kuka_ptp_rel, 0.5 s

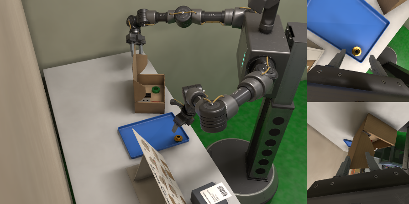R joints 88 9 -127 16 -32 92 10, 698 -157 194, -19 81 -56, -75 -49 -45, 46. L joints 103 58 -120 136 -57 -18 -57, 413 298 104, 23 -18 -95, -63 -78 0, 72. Torso joints 713. Base. Camera 413 1512 1370, 8 -73 -68, -99 -12 1

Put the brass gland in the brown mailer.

R: PTP_REL {A1 0.30, A2 0.01, A3 0.15, A4 0.54, A5 -1.23, A6 -0.44, A7 -0.97}
L: PTP_REL {A1 0.34, A2 1.03, A3 -0.55, A4 0.16, A5 0.37, A6 0.27, A7 -1.65}
